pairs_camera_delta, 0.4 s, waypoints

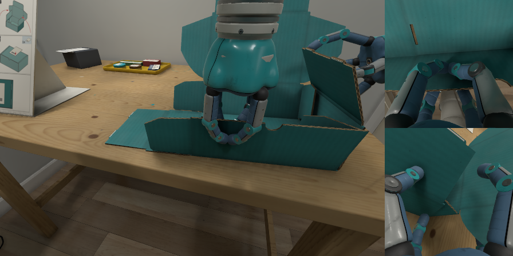R 244 -100 321, -90 22 37, 27 -37 89, 91, tips 0 -50 123, 55 0 123, 0 54 123, -54 0 123. L 53 9 242, 0 83 56, 85 -29 43, 1, tips 0 6 121, 7 0 122, 0 -9 122, -7 0 122. Base. Head 9 33. Camera 194, 0 -84 -55

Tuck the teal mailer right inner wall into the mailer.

R: position x=-18 y=+32 z=-31 rotation rx=+2.1 ry=+6.7 rz=-4.0 grip=+5 thumb thumb_x=+0 thumb_y=-5 thumb_z=+0 index index_x=+0 index_y=+0 index_z=+0 middle middle_x=+0 middle_y=+0 middle_z=+0 ring ring_x=+0 ring_y=+0 ring_z=+0 | L: position x=-1 y=+6 z=+6 rotation rx=-0.3 ry=+0.4 rz=+0.4 grip=-1 thumb thumb_x=+0 thumb_y=-24 thumb_z=-18 index index_x=-34 index_y=+0 index_z=-33 middle middle_x=+0 middle_y=+34 middle_z=-31 ring ring_x=+34 ring_y=+0 ring_z=-33 | base forward=+0 left=+0 turn_left=+0.0
